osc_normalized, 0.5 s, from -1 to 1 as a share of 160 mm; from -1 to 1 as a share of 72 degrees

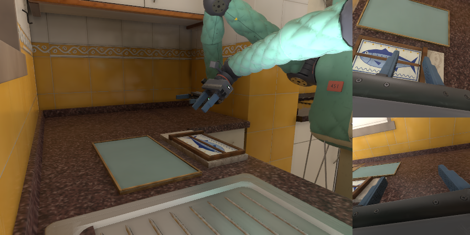R 586 -507 1040, 99 12 -1, 12 -99 7, 110. L 686 -184 1052, 73 3 -68, 4 -100 0, 51. Camera 1122 552 1189, -41 -89 -20, -91 42 0

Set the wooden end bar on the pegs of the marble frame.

done
